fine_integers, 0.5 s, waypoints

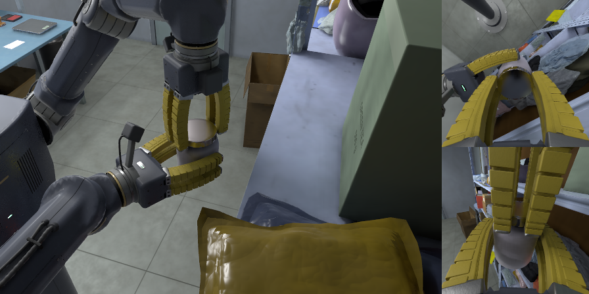R 583 9 1448, 57 82 -5, 82 -57 0, 74. L 578 0 1493, 0 0 -100, 62 79 0, 62. Camera 733 -470 1888, -18 74 -65, 96 26 3
58317,894,144843,-16882,-8814,-16045,7422,57759,-20,149282,10252,29678,13,6203

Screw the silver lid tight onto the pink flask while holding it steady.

58303,929,144885,-16889,-8817,-16039,5507,57756,-1,149267,11044,29395,5,4872
